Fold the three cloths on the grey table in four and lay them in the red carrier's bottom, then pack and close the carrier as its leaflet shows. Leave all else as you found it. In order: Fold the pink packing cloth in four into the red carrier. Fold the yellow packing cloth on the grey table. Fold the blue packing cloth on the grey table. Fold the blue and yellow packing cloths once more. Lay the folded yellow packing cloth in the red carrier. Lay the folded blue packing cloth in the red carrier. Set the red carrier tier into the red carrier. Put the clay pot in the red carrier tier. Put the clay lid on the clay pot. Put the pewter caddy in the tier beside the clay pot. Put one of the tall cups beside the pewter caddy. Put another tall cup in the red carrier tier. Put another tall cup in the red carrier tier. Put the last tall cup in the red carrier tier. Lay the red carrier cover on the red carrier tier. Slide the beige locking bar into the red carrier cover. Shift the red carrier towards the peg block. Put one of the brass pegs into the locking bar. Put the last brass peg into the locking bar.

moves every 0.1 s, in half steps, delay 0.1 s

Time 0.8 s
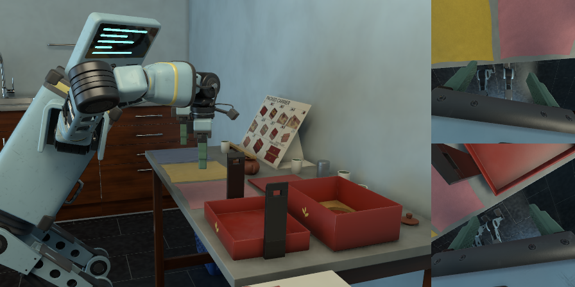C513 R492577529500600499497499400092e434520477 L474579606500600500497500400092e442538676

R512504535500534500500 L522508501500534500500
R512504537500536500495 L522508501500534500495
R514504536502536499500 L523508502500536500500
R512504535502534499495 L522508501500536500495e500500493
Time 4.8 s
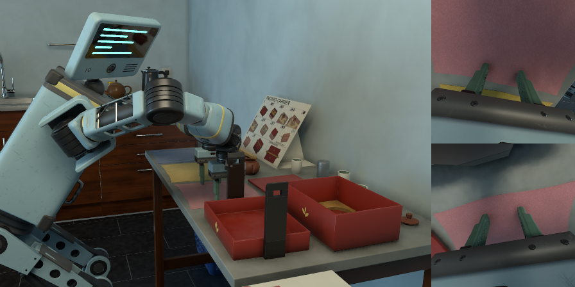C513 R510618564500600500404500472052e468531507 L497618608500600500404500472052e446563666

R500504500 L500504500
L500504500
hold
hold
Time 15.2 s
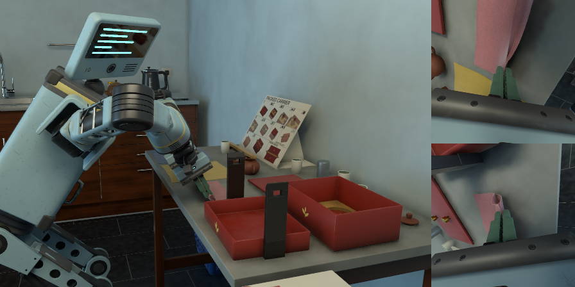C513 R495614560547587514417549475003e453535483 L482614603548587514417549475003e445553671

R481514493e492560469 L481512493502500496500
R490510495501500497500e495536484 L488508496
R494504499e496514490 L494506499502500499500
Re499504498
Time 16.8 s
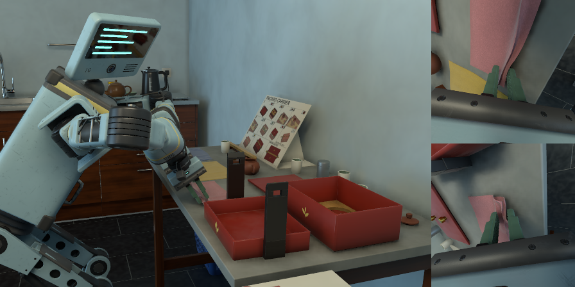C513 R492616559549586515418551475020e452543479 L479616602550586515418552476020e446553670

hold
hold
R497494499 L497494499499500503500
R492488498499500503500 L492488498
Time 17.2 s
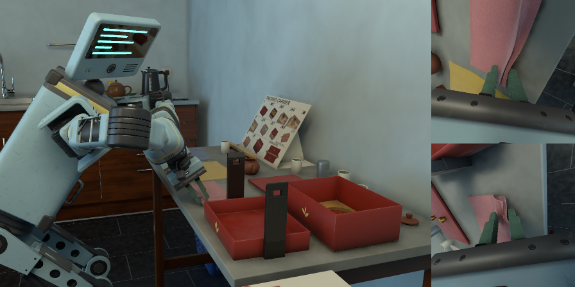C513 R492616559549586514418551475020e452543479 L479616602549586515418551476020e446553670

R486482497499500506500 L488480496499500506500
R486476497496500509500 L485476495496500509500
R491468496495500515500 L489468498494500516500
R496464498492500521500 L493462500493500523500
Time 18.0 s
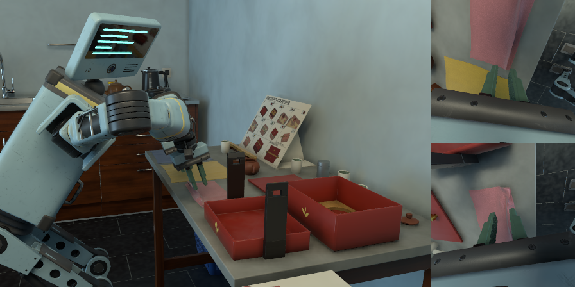C513 R490604560526596509412528463024e452534483 L476603604526596508408527473023e444549676

R506496513494472506500 L497488521498500508500
R505496516495470503503 L496488524497500507500
R505498516492468503500 L495488527497500507500
R506498517492466503504 L495488529499500506505
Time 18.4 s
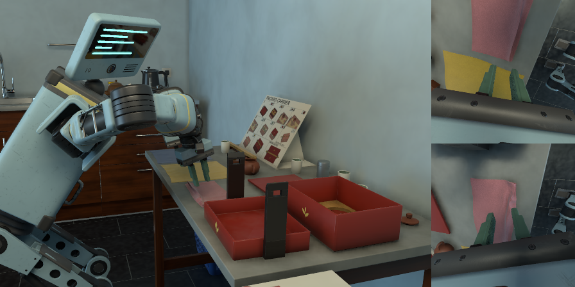C513 R491603563521597510420523445031e453532485 L475600609522597506406522473026e444549679

R506498517495464503500 L496488531499500506500
R506498517495464503503e515500516 L497488528499500506503
R506498517492466503500e518502517 L497488528499500506500
R508498516492466503503e517498520 L495488529497500507503
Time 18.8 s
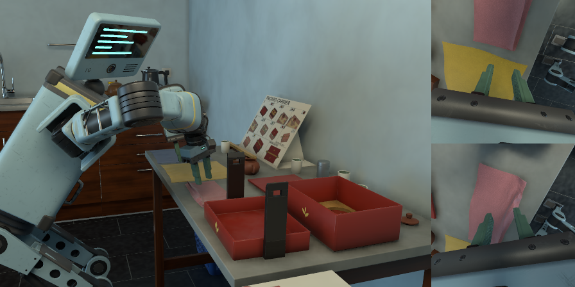C513 R492602567516598510437518425038e457531489 L474597615518598505406518473034e442549685

R508498516495464503500 L495488529498500508500
R505498516495464503504 L497486528500500507500
R505498516493466504500 L497486528499498506500
R506498517492466503503 L495488529499498506505
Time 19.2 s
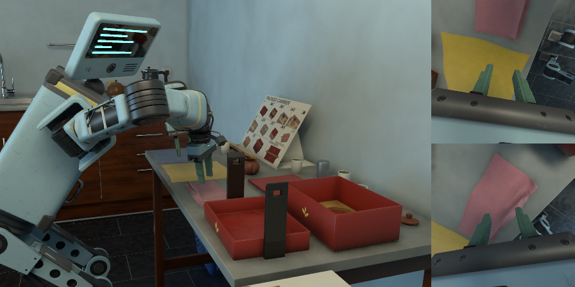C513 R493602570511599509458513410045e460530494 L474594621512599504405513472037e440548691

R508498516494466502500 L496488531499500506500
R508498516495464503504 L495488529499500506503
R507498515493464504500 L495486529497500507500
R508498516492466503503 L497488528497500507500
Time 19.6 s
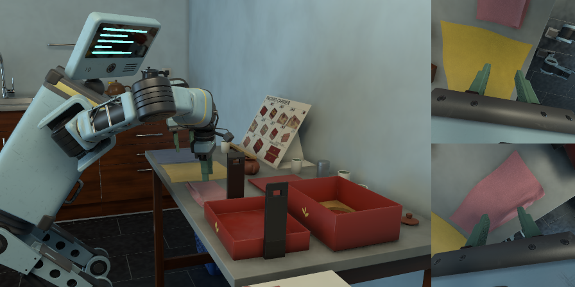C513 R495601574506600507483508402052e463529499 L472592628508600503405509472045e438548696

R508498516495466503500 L497488528499500506500
R507498515495464503504 L495488529500500507505
R507498515494464502500 L495486529499500506500e488492522
R508498516494466502500e514504526 L497488528497500507500e487492520
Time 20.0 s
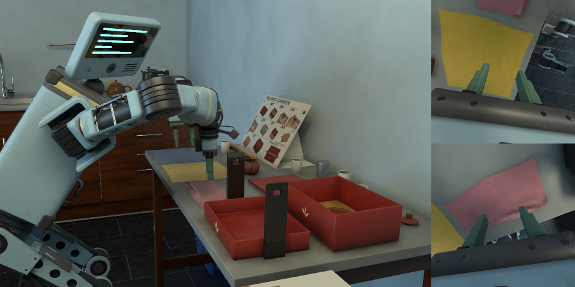C513 R496601577502600503510503401059e466528505 L472589634503600501404504472050e436548701

R506498513495472503500e513508520 L496490524
R503500508495480503500 L498492515499500503500
L500494507
R501500502500498500500 L499500503501500502500
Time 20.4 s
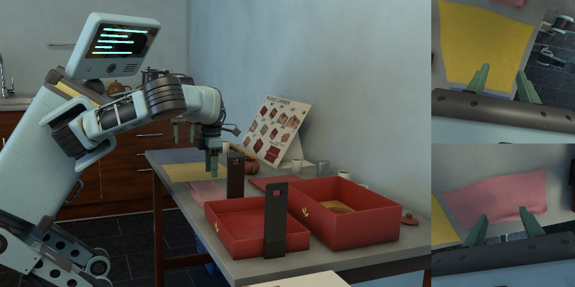C513 R497601580500600500528500404059e469529509 L471587639501600500404501472050e433547705

hold
hold
R498510501
R496518505500500500492
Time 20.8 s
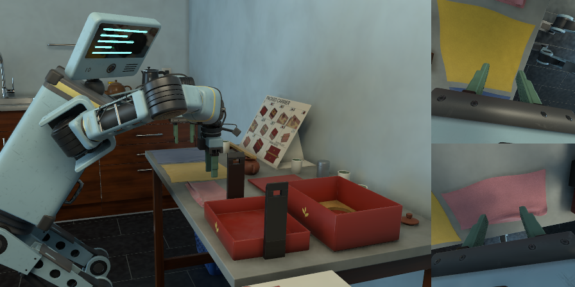C513 R497601580500600500528500404059e469529509 L471587639500600500404500472050e433547705

R495530510
R494536513500500500488
R492540514
R491538513
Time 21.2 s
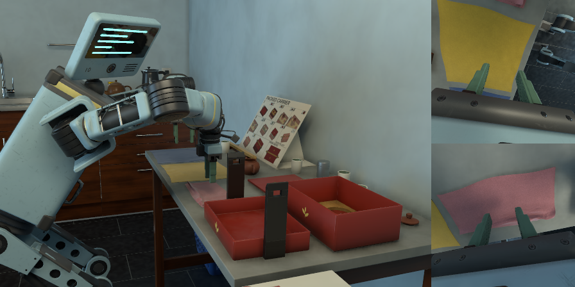C513 R496608582500600500528500404044e470531511 L471587639500600500404500472050e433547705

R495532508
R498524504
R498522501e506518498
R498520501e507524496
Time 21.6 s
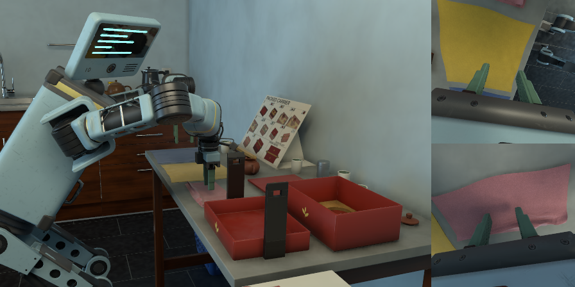C513 R495614584500600500528500404044e472533514 L471587639500600500404500472050e433547705

R500520500e507526496
R502518499e505520497
R502514499e504516500
R500510500e502506499
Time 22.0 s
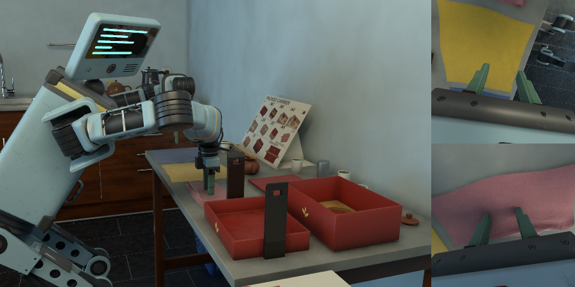C513 R495619584500600500528500404044e474539513 L471587639500600500404500472050e433547705

L500500500
R500502500
R500502500
hold
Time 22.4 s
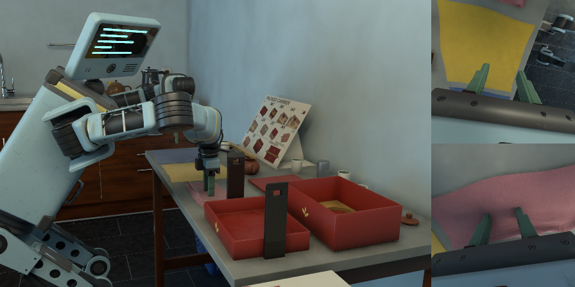C513 R495619584500600500528500404044e474539513 L471587639500600500404500472050e433547705

hold
R500502500
R500504500
hold
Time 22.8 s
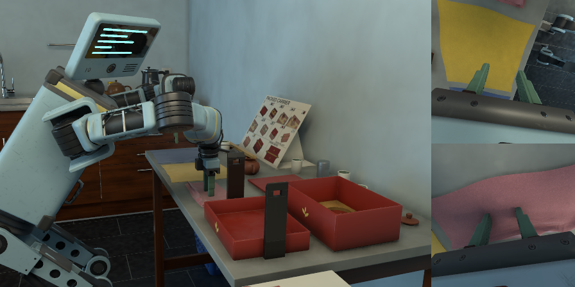C513 R495619584500600500528500404044e474539513 L471587639500600500404500472050e433547705

hold
R500504500500500500492
hold
hold
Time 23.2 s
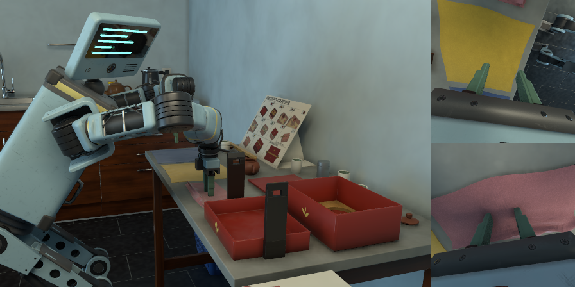C513 R495619584500600500528500404037e474539513 L471587639500600500404500472050e433547705

hold
R500504500500500500494
hold
hold
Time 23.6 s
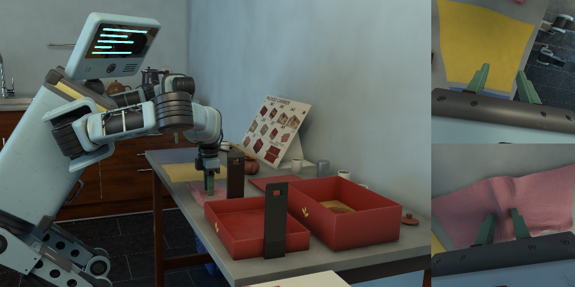C513 R495619584500600500528500404031e474539513 L471587639500600500404500472050e433547705

hold
R500504500500500500494
hold
hold
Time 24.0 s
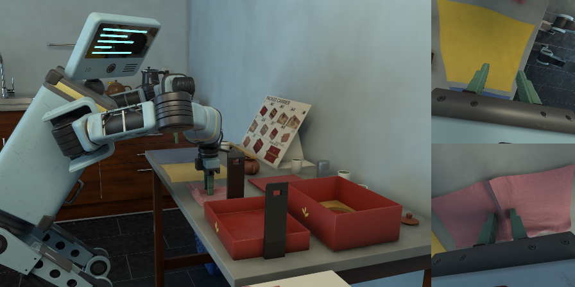C513 R495619584500600500528500404025e474539513 L471587639500600500404500472050e433547705

hold
R499504498500500500493
hold
hold
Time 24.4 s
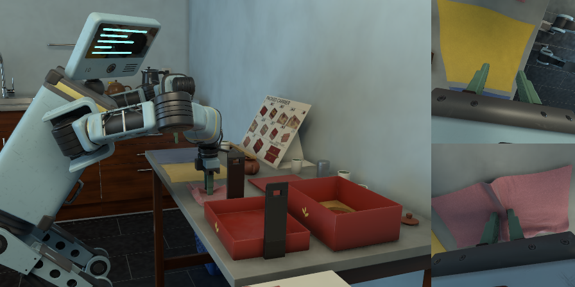C513 R495619584501600500528500404018e474539513 L471587639500600500404500472050e433547705

hold
R500504500498500501494
hold
hold
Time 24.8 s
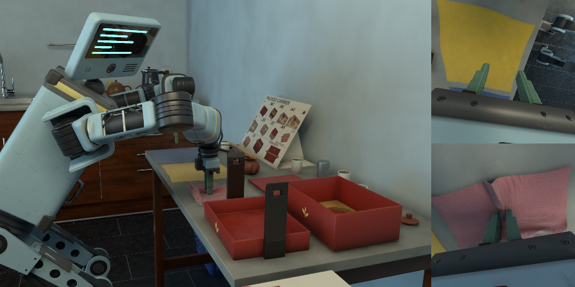C513 R495619584500600500528500404012e474539513 L471587639500600500404500472050e433547705

hold
R501504497500500500496
hold
hold
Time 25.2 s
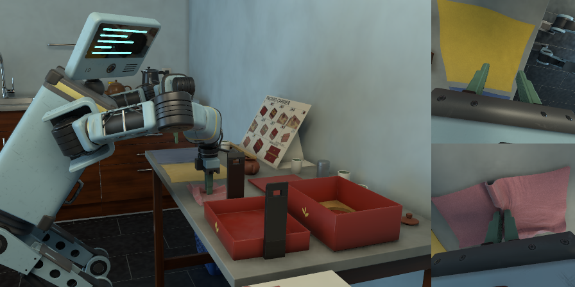C513 R495619584500600500528500404007e474539513 L471587639500600500404500472050e433547705

hold
R500504500500500500495
hold
hold
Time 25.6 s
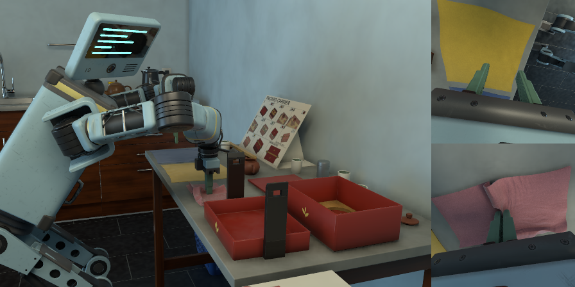C513 R495619584501600500528500404003e474539513 L471587639500600500404500472050e433547705

hold
hold
hold
R499496498
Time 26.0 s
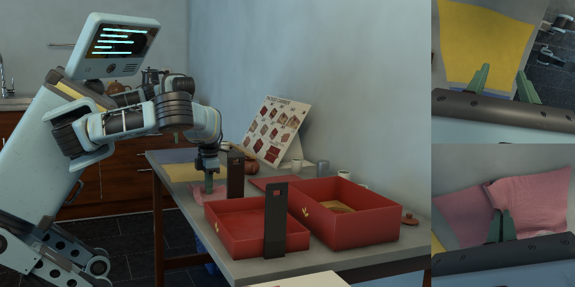C513 R495619584501600500528500404003e474539513 L471587639500600500404500472050e433547705

R499490498
R500478500
R500470500
R500466500
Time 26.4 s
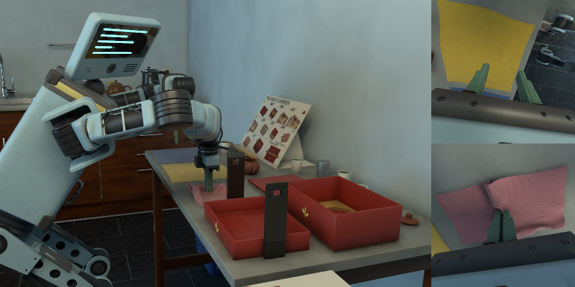C513 R495616584500600500528500404003e473537513 L471587639500600500404500472050e433547705

R500468500
R499468498
R499466498
R496462498
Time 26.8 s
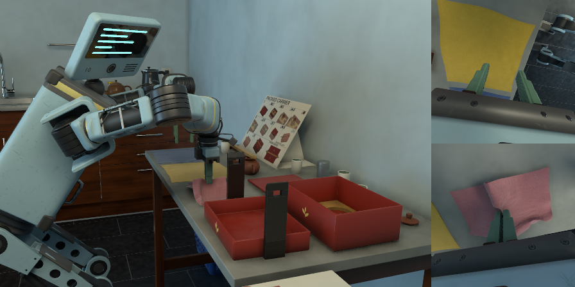C513 R495609584501600500528500404003e472534512 L471587639500600500404500472050e433547705

R496460498
R495458496e492490491
R494456494
R494456494
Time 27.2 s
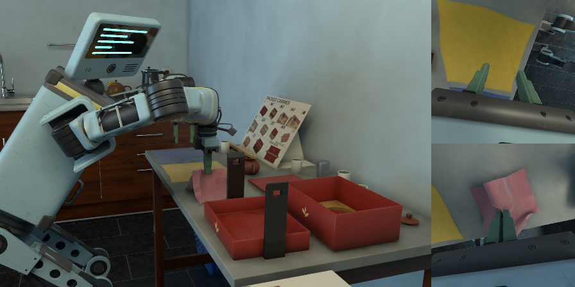C513 R494599583500600500529500404003e469530510 L471587639500600500404500472050e433547705

R494456494
R494456494
R494458494
R494466494
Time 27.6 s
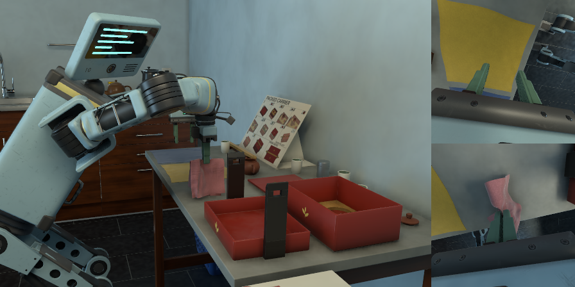C513 R492589581500600500528500404003e467526508 L471587639500600500404500472050e433547705

R496474498
R497486499
hold
hold
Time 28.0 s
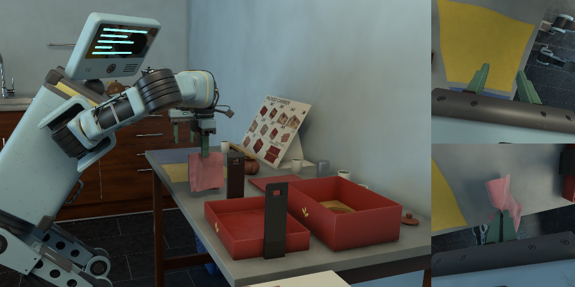C513 R492586581500600500528500404003e466525508 L471587639500600500404500472050e433547705

hold
hold
hold
hold
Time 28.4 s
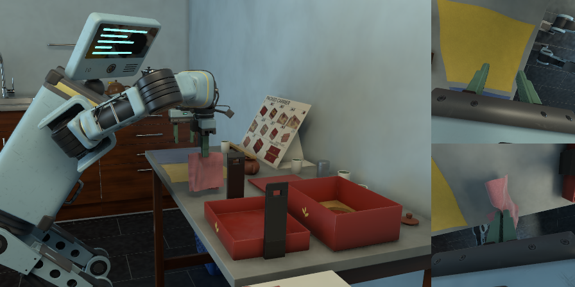C513 R492586581500600500528500404003e466525508 L471587639500600500404500472050e433547705

hold
hold
hold
hold
